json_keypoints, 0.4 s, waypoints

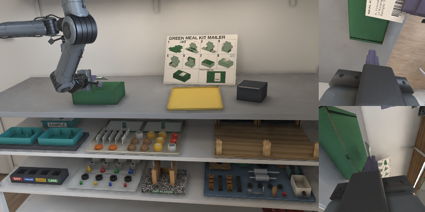R 270 -55 149, 88 45 -17, 15 8 99, 0. L 267 88 196, 0 0 -100, -89 -45 0, 0. Base. Camera -645 -1193 534, 73 58 -36, 60 -79 -6
{"right": {"points": [164.3, -108.4, 169.8, 268.2, -55.7, 139.3, 271.2, -54.0, 159.3]}, "left": {"points": [266.8, 87.9, 315.6, 257.8, 83.8, 195.6, 275.7, 92.8, 195.7]}, "base": [0.0, 0.0, 0.000]}

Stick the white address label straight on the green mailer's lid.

{"right": {"points": [189.5, -96.2, 151.2, 293.5, -43.2, 121.9, 296.4, -41.7, 141.7]}, "left": {"points": [340.7, 39.1, 277.0, 331.9, 35.0, 157.0, 349.7, 44.1, 157.0]}, "base": [-0.1, 0.3, 0.000]}
